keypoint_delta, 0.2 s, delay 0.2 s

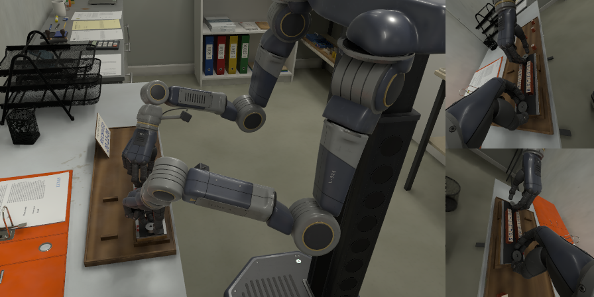R -187 658 867, -1 100 1, -27 0 -96, 26, tips 14 26 124, 24 67 125, 7 68 125, -10 40 66, -21 39 59. L -147 656 691, 0 100 0, 63 0 -78, 26, tips 15 -26 124, 24 -67 125, 6 -67 125, -10 -40 66, -22 -39 60. Base. Camera 1461, 2 54 84, 100 -4 0

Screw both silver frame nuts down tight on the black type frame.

R498500501460500495544499501t499501500i500500500m500500500r500499500l500500500 L500500502512501533487501464t500500500i500500500m500501500r500500500l500500500 B500500500
